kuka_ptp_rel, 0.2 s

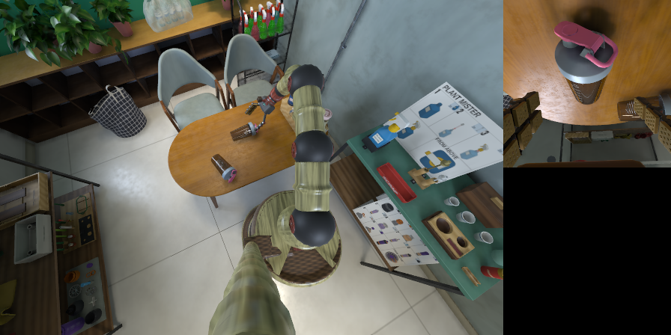R joints 6 66 5 70 44 64 40, 706 108 138, -17 64 -75, -97 -26 0, 123. Torso joints 213. Camera 37 184 1058, 35 -4 -93, -11 -99 0

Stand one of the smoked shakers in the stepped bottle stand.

PTP_REL {A1 0.23, A2 1.41, A3 0.27, A4 -1.02, A5 0.77, A6 -0.24, A7 -0.58}
